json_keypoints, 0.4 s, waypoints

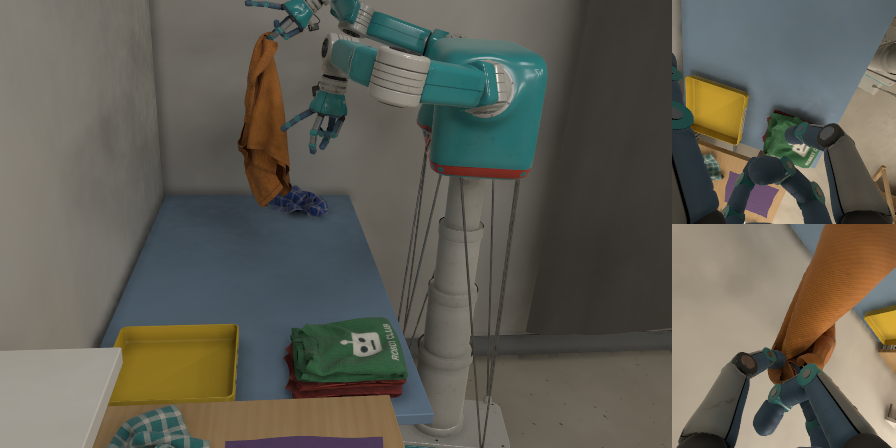R 552 -10 633, 73 16 -67, -21 98 0, 4, tips 0 -8 123, -17 0 79, 0 9 123, -98 0 106. L 384 270 429, 16 4 -99, -31 -95 -9, 36, tips 0 10 121, 99 0 106, 0 -39 123, 17 0 79. Base. Camera 261 1585 786, 6 -92 -38, -100 -8 4
{"right": {"points": [464.0, -28.8, 713.2, 554.0, -21.5, 633.3, 549.1, 1.6, 633.3], "thumb": [0.0, -7.6, 122.6], "index": [-17.3, 0.0, 78.9], "middle": [0.0, 9.4, 123.0], "ring": [-98.0, 0.0, 106.5]}, "left": {"points": [363.9, 265.4, 547.2, 375.1, 243.5, 426.5, 392.2, 296.6, 431.4], "thumb": [0.0, 10.2, 120.7], "index": [98.5, 0.0, 105.9], "middle": [0.0, -39.2, 123.2], "ring": [17.1, 0.0, 78.9]}, "base": [0.0, 0.0, 0.000]}

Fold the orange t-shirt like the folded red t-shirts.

{"right": {"points": [463.6, -28.7, 744.4, 553.3, -19.6, 664.5, 549.1, -0.1, 664.6], "thumb": [0.0, -0.3, 118.2], "index": [-17.3, 0.0, 79.5], "middle": [0.0, 0.9, 119.2], "ring": [-97.8, 0.0, 106.4]}, "left": {"points": [363.4, 265.5, 578.1, 374.4, 243.6, 457.3, 391.7, 297.0, 462.3], "thumb": [0.0, 10.3, 120.7], "index": [97.9, 0.0, 105.7], "middle": [0.0, -39.3, 123.3], "ring": [17.1, 0.0, 79.5]}}
